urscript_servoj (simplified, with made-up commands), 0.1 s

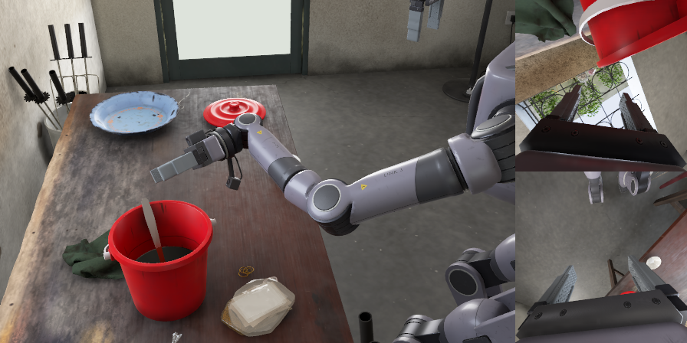R joints 124 36 -95 97 -60 102 -117, 401 -170 358, 0 0 -100, 0 100 0, 94. L joints 55 33 -46 66 -27 -93 48, 608 513 214, 30 94 -15, -75 33 58, 70. Torso joints 278. Camera -155 1108 856, 54 -63 -56, -77 -64 -2
right: servoj([2.1664, 0.6344, -1.6518, 1.7008, -1.0550, 1.7755, -2.0414])
right: rq_move(0)
left: servoj([0.9649, 0.5698, -0.8111, 1.1513, -0.4777, -1.6297, 0.8379])
left: rq_move(65)
set_torso([0.278])

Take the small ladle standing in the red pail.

left: servoj([0.9676, 0.5691, -0.8100, 1.1354, -0.4773, -1.6162, 0.8417])
left: rq_move(174)
